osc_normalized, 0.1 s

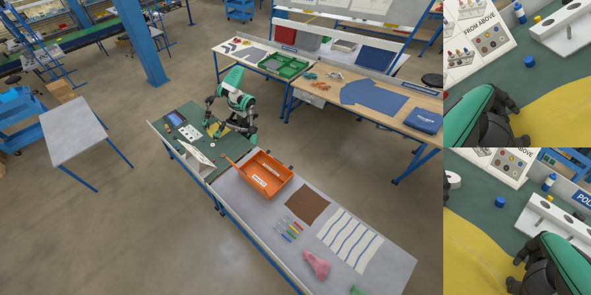R 487 -96 14, -1 18 -98, 100 4 0, 10, tips 16 29 123, 16 64 124, 7 43 73, -10 40 65, -21 39 59. L 503 99 15, -1 -17 -99, -100 3 0, 23, tips 15 -20 124, 15 -73 125, 6 -44 74, -10 -40 66, -21 -39 60. Base. Camera 1284 1379 1656, -34 -53 -78, -75 65 -12

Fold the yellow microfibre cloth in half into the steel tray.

[0.000, 0.000, 0.000, 0.000, 0.000, 0.000, 0.39, 0.000, -0.012, 0.002, -0.001, 0.013, 0.001, 0.000, 0.000, 0.006, 0.000, 0.000, 0.006, 0.000, 0.000, 0.000, 0.000, 0.000, 0.000, 0.000, 0.000, 0.000, 0.54, 0.002, -0.006, 0.000, 0.000, 0.000, 0.000, 0.000, 0.000, 0.000, 0.000, 0.000, 0.000, 0.000, 0.000, 0.000, 0.000, 0.000, 0.000]
